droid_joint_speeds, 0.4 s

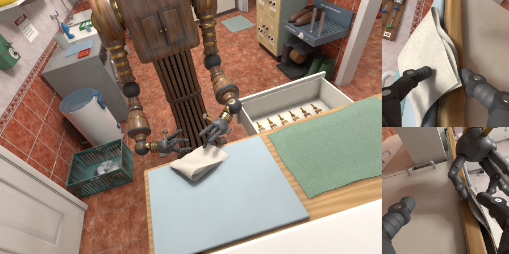R joints 5 6 63 98 -77 -100, 505 -65 151, 27 96 -5, 21 -1 98, 78, tips 0 -49 145, 23 103 129, 0 48 147, -23 103 129. L joints 3 -5 83 72 -54 -68, 588 17 198, 57 -79 -24, -38 1 -93, 33, tips 0 26 145, 23 -102 129, 0 -25 147, -23 -101 131. Torso joints 825. Camera 1169 -10 934, -70 -1 -71, 22 95 -23

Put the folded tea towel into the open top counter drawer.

[0.00, 0.00, 0.00, 0.00, 0.00, 0.00, 0.38, 0.000, 0.000, 0.000, 0.000, 0.000, 0.000, 0.000, 0.000, 0.000, 0.000, 0.000, 0.000, 0.00, 0.01, -0.06, 0.16, 0.08, -0.25, 0.68, 0.000, 0.003, 0.000, 0.000, 0.000, 0.000, 0.000, -0.004, 0.000, 0.000, 0.000, 0.000, 0.000]
